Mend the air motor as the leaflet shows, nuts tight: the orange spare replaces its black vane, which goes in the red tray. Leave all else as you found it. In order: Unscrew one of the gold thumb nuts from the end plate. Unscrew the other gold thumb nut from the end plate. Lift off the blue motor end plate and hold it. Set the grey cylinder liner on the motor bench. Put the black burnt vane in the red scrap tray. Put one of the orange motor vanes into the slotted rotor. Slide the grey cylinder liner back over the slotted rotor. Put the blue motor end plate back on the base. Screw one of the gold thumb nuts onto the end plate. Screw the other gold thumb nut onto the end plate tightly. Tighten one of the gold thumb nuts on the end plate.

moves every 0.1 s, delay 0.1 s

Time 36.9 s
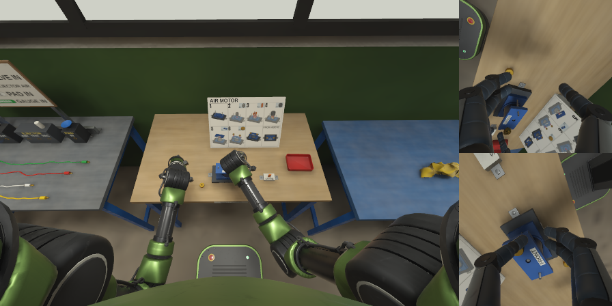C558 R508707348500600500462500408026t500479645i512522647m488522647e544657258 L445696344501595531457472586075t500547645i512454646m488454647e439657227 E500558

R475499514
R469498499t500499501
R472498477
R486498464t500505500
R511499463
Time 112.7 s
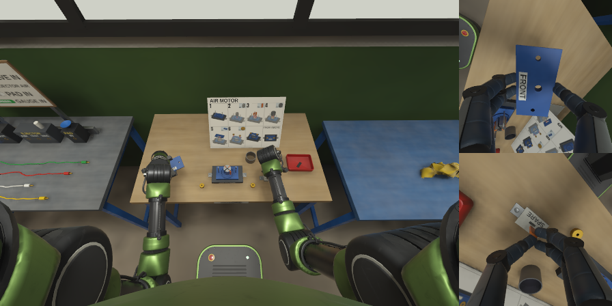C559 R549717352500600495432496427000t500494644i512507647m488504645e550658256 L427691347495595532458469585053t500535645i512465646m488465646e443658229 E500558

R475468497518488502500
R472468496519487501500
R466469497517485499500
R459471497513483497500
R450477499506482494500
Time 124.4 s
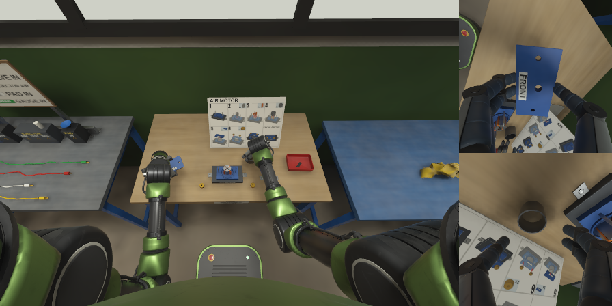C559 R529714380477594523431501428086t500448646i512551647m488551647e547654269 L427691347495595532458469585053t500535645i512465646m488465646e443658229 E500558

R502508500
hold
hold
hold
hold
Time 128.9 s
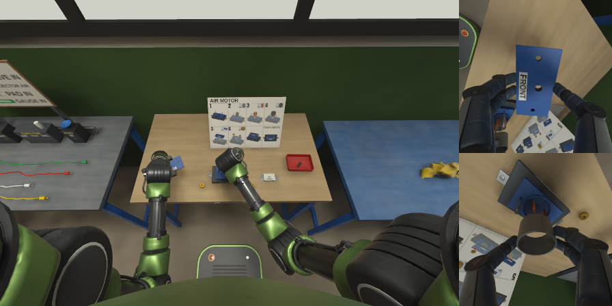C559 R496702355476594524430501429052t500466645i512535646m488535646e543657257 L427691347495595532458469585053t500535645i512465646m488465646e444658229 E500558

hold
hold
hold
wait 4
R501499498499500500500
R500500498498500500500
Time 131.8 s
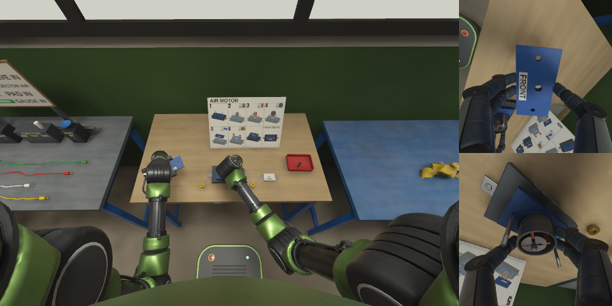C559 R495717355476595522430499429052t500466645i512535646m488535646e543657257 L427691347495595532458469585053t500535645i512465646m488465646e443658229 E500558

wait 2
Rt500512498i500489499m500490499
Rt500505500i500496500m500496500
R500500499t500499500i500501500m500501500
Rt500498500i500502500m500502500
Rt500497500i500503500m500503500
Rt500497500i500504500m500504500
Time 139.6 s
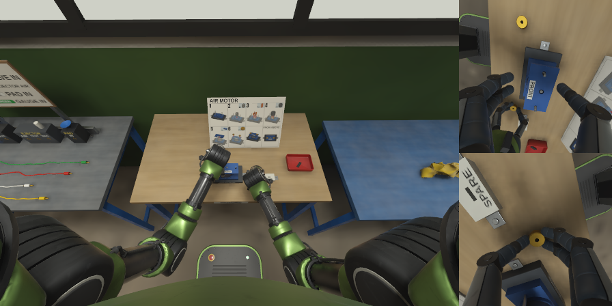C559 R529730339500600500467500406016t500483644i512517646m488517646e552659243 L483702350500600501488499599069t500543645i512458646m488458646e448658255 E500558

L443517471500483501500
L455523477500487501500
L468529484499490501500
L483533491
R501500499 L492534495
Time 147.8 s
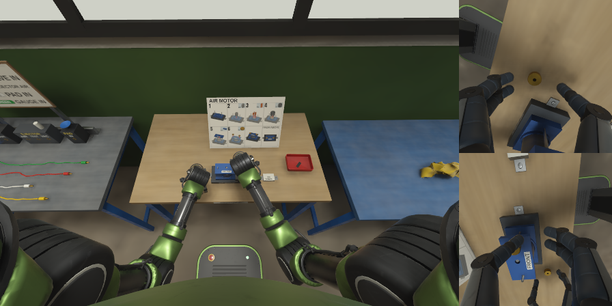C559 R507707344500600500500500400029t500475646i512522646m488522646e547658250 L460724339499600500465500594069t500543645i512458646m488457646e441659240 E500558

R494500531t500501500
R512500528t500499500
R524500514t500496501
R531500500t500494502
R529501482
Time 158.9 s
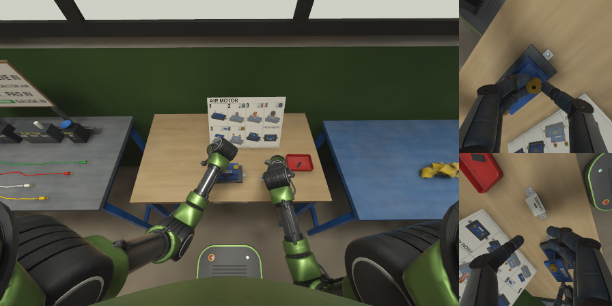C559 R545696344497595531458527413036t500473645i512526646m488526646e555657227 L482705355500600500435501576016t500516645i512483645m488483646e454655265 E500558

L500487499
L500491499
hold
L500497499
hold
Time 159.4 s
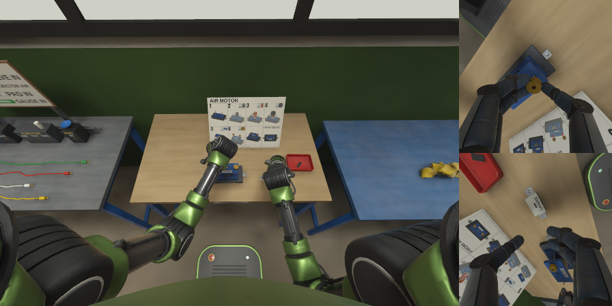C559 R545696344498595531458527413036t500473645i512526646m488526646e556657227 L482701355500600500435501576016t500517645i512483645m488484646e454655266 E500558

hold
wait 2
L499500499
L500503499
L500505499
L500507499
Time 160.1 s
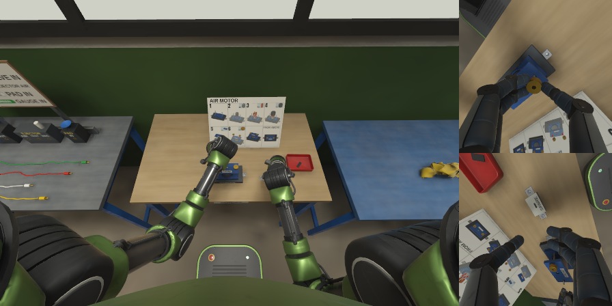C559 R545696344497595531458527413036t500473645i512526646m488526646e556657227 L482701355500600500435501576016t500517645i512483645m488484646e454655266 E500558

L500507499
L500507499
L500507499
L500506499
L500506499
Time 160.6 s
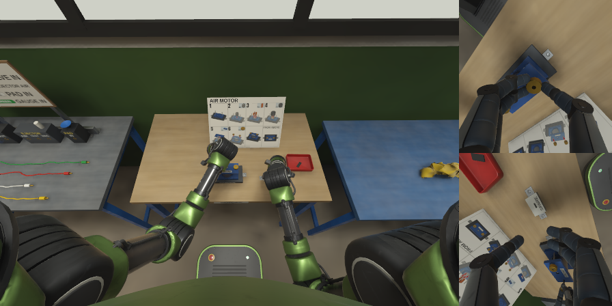C559 R545696344498595531458527413036t500473645i512526646m488526646e556657227 L482705355500600499435501576016t500517645i512483645m488484646e454655266 E500558

L500506499
L499507499
L499506499
L499504499
hold
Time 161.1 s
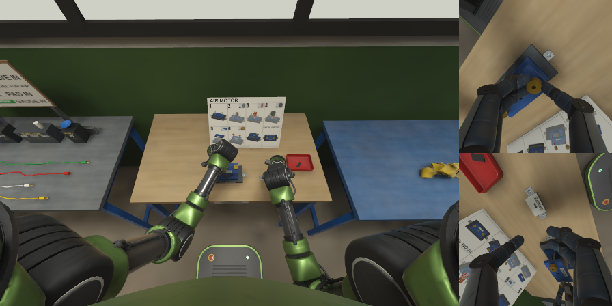C559 R545696344497595531458527413036t500473645i512526646m488526646e556657227 L482707355500600500435501576016t500517645i512483645m488484646e454655265 E500558

hold
Li500510496m500509497
Lt500494498i500505499m500504499
Lt500501500i500499500m500499500
Lt500502500i500498500m500498500
Lt500503500i500497500m500497500
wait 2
Li500501500
Lt500502500i500499500m500499500
hold
Li500498501m500499500
L509498498t500501501m500499500
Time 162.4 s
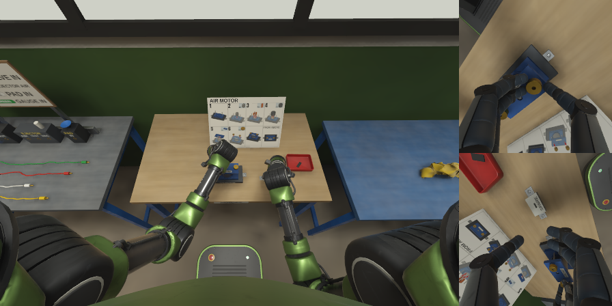C559 R545696344498595531458527413036t500473645i512526646m488526646e556657227 L482708355500600500435501576025t500522645i512479646m488479646e454655265 E500558

L521497497t500501501
L530497488
L532498475
L514499465500500500500t500496499
L489500460t500492498
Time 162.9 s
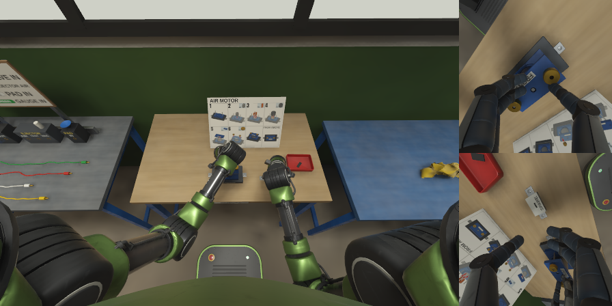C559 R545696344498595531458527413036t500473645i512526646m488526646e556657226 L492707352501600500435500576034t500529647i512478647m488478647e457655265 E500558

L470500477t500494498
L465500502
L477500523t500501500
L493501530
L510500526
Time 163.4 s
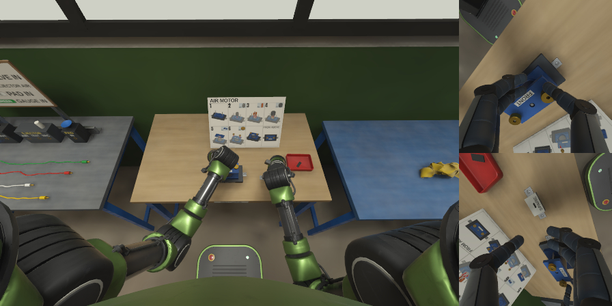C558 R545696345498595532458528413036t500473645i512526646m488526646e556658228 L483707350500600500435501576025t500520644i512478647m488478647e453657261 E500558

L524499519t500503501
L531499501
L532499480
L514499465t500495499
L489500460t500492499
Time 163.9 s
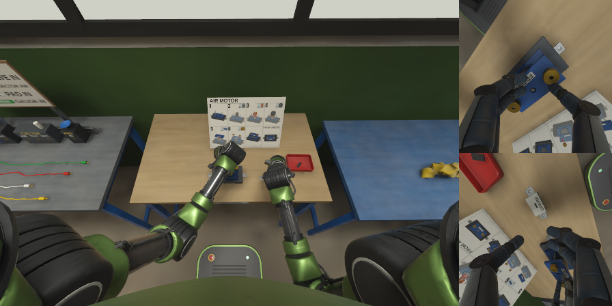C559 R545696343497595531458527413036t500473645i512526646m488526646e555657226 L491707351500600500435500576034t500529647i512478647m488478647e456655265 E500558

L470500477t500493499
L466500503
L478500523t500501500
L494501530
L511500525
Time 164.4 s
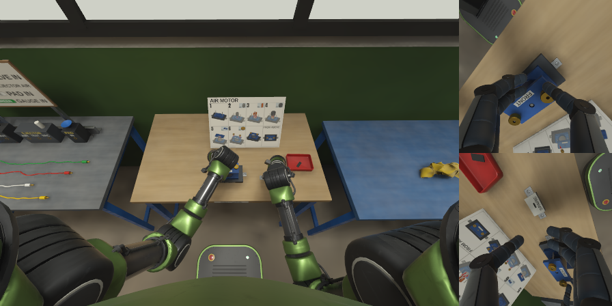C558 R545696345498595531458528413036t500473645i512526646m488526646e556658228 L483707350501600500435501576024t500520645i512478647m488478647e453657261 E500558

L524499518t500504501
L531498500
L532498480t500497499
L515499466t500495499
L490500460t500491498
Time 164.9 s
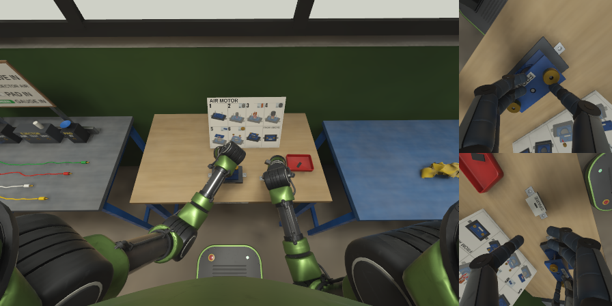C559 R545696343497595531458527413036t500473645i512526646m488526646e555657226 L491707351501600500435500576035t500530647i512478647m488478647e456655264 E500558

L470500476t500493498
L465500502t500497499
L477500523t500499500
L494501530t500501501
L511500525t500503501
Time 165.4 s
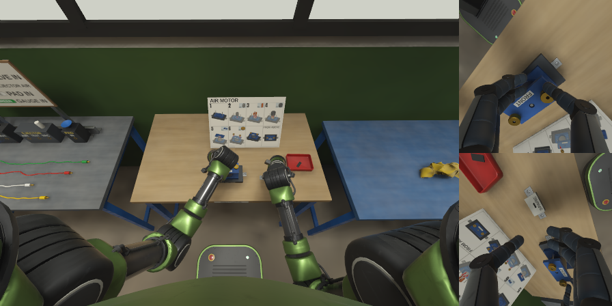C558 R545696345498595532458528413036t500473645i512526646m488526646e556658228 L483707350501600500435501576024t500519644i512478647m488478647e453657261 E500558

L524499518t500504501
L532499500
L532498480
L515499465t500495499
L489500460t500492499
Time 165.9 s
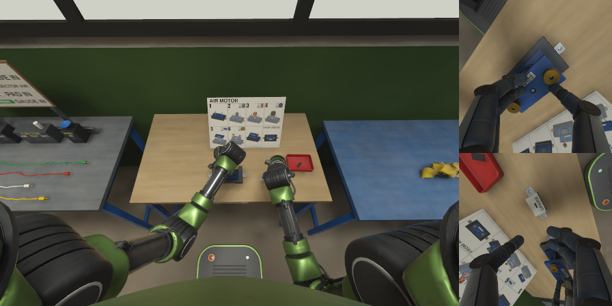C559 R545696343497595531458527413036t500473645i512526646m488526646e555657226 L491707351501600500435500576034t500530647i512478647m488478647e456655265 E500558

L470500477t500493499
L465500503
L478500523t500500499
L494501529t500501500
L511500525t500503501
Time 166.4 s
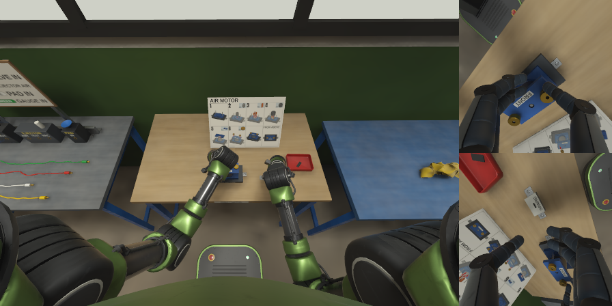C558 R545696345498595531458528413036t500473645i512526646m488526646e556658228 L483708350501600500435501576024t500520644i512478647m488478647e453657261 E500558

L524499518t500504501
L532498500
L532498479
L515499465t500495499
L489500460t500491499
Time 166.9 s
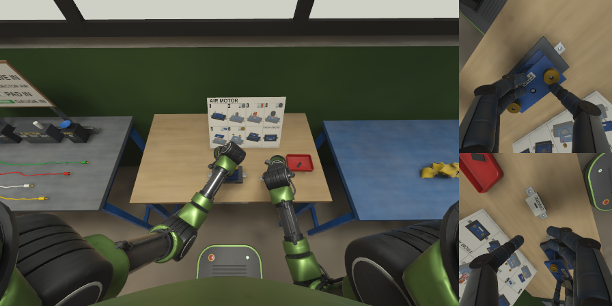C559 R545696344497595531458527413036t500473645i512526646m488526646e555657226 L491707351501600500435500576035t500530647i512478647m488478647e456655265 E500558

L470500477t500493499
L465500503t500497499
L478500523t500500499
L494501529t500501500
L504500523t500503501
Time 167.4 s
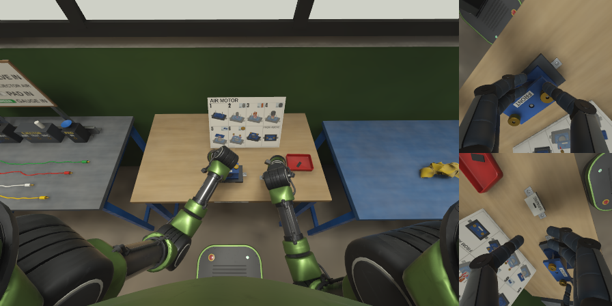C558 R545696345498595532458528413036t500473645i512526646m488526646e556658228 L483708350501600500435501576024t500519644i512478647m488478647e453657261 E500558

Lt500504502
hold
hold
hold
Lt500498499
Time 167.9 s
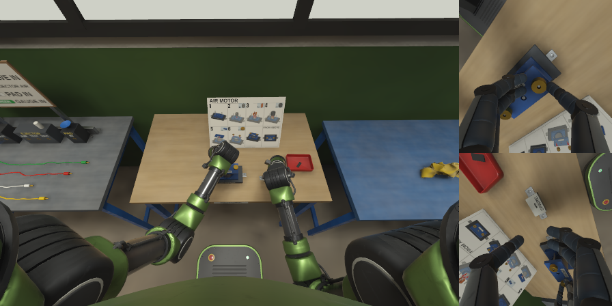C559 R545696344497595531458527413036t500473645i512526646m488526646e555657227 L483708353500600500435500576031t500526647i512478647m488478647e454655264 E500558

L503500499t500496499
L512500502t500496498
L522500500t500495498
L529499487t500494498
L524499472t500492498
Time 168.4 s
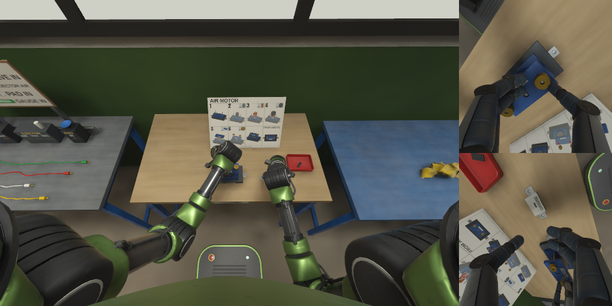C559 R545696344498595531458527413036t500473645i512526646m488526646e556657227 L488708354500600500435500576033t500528646i512478647m488478647e456655265 E500558

L502500462t500490498
L478500466
L467499491t500497500
L471500515t500502501
L486501528t500503501
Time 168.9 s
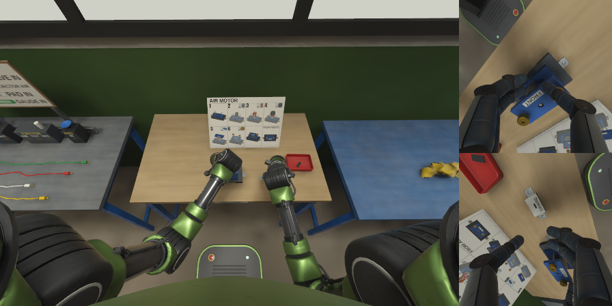C558 R545696344497595532458528413036t500473645i512526646m488526646e555657228 L485708346500600500435500576024t500520645i512478647m488478647e452657259 E500558

L502501528t500503501
L517499522t500504501
L529498511t500502500
L533499490
L526499472t500496499
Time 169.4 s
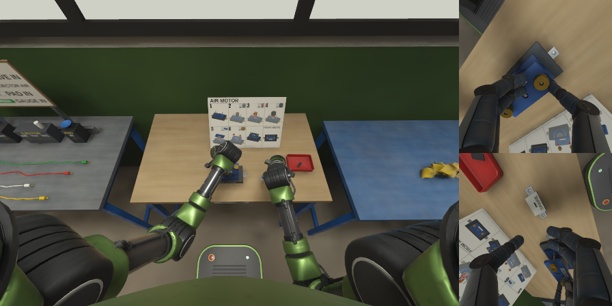C559 R545696344498595531458527413036t500473645i512526646m488526646e556657227 L488708354500600500435500576033t500528646i512478647m488478647e456655265 E500558

L502499462t500493499
L478500466t500491498
L465500489t500494499
L470500514
L486500528t500501500
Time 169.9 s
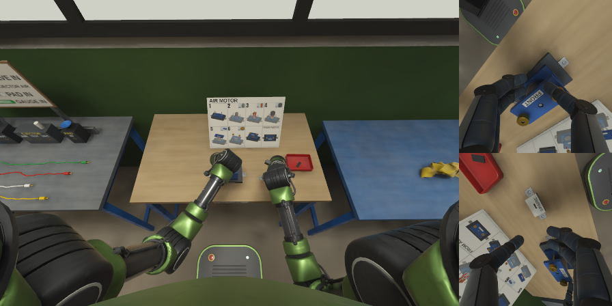C558 R545696344497595532458528413036t500473645i512526646m488526646e555657228 L485708346500600500435500576026t500521645i512478647m488478647e452657259 E500558

L499500527
L506499519t500505501
Lt500504501
Lt500501501
hold
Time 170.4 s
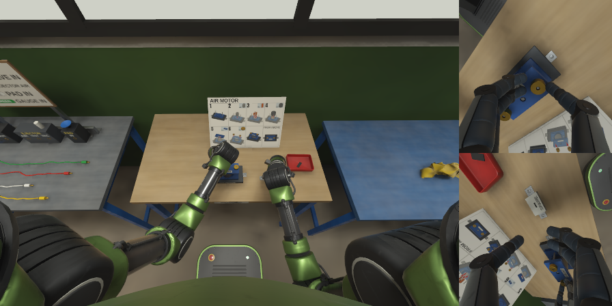C559 R545696344498595531458527413036t500473645i512526646m488526646e556657227 L484708354500600500435501576030t500525646i512478647m488478647e454655264 E500558

hold
L497500502t500499500i500498500m500498500
L495502505500497501500t500498499
L495502505500483501500m500498500
L496501503501467500500
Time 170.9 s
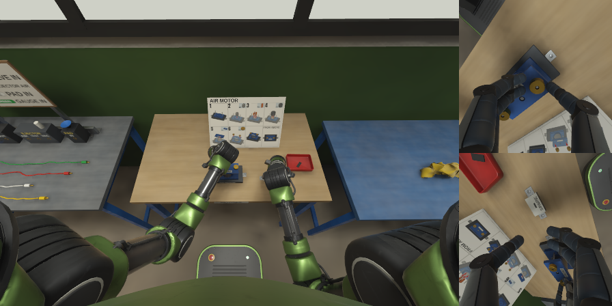C559 R545696344498595531458528413036t500473645i512526646m488526646e556657227 L483708355500600500434500575032t500525646i512477647m488477647e454655265 E500558

L498499500501455500500
L499499499501449500500
L499498498500447500500
L499499498500450500500
L499499498499464501500
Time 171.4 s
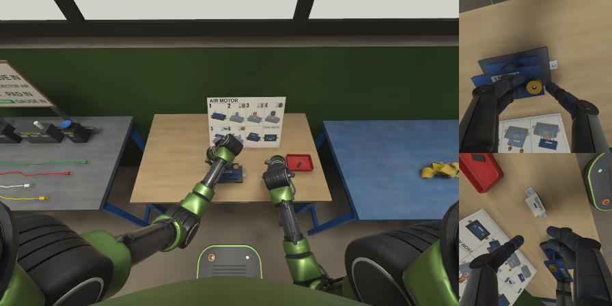C559 R545696344498595531458527413036t500473645i512526646m488526646e555657227 L482708355500600501402500520031t500525646i512476647m488476647e458652273 E500558

L499499499499480501500
hold
hold
hold
hold
Lt500495500i500505500m500505500
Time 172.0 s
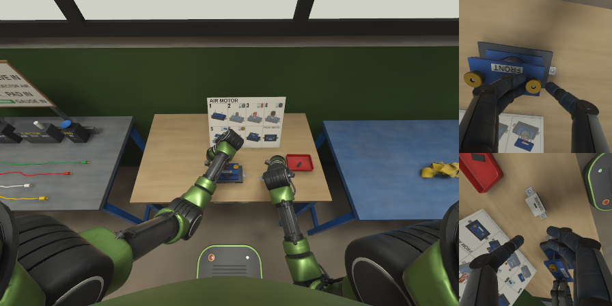C559 R545696344497595531458527413036t500473645i512526646m488526646e556657227 L482708355499600500400499495031t500525646i512476647m488476647e461649279 E500558

hold
Lt500495500i500505500m500505500
Lt500495500i500506500m500505500
Lt500497499i500503499m500502499
Lt500488495i500510496m500510496
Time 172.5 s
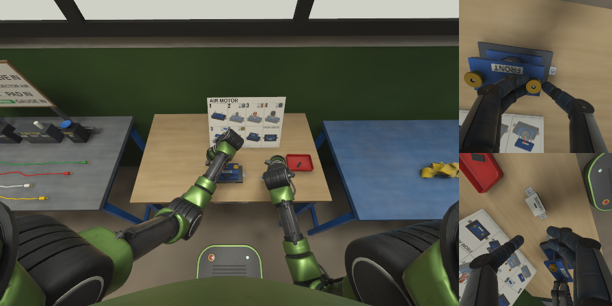C559 R545696344497595531458527413036t500473645i512526646m488526646e555657227 L482708355499600500400499496020t500518646i512482647m488481647e461649279 E500558

Lt500480490i500516493m500516493
Lt500478489i500518493m500518493
Lt500476488i500520492m500520492
Lt500475486i500522490m500522490
Lt500474486i500523490m500522490
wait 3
L500498498500506500500
L500498499500516500500
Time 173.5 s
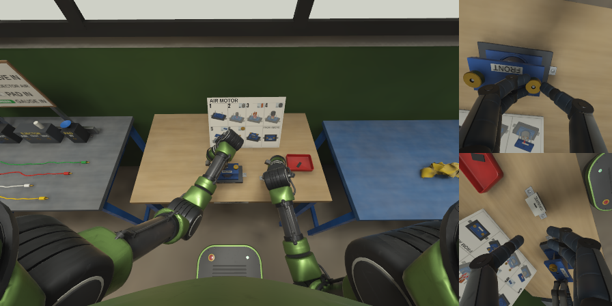C559 R545696344497595531458527413036t500473645i512526646m488526646e556657227 L482709355500600500400500496015t500515643i512483646m488483645e461649278 E500558

L500498499500525500500
L500498499500531500500
L500498499501533500500
L500498499501534500500
L500498499501534500500
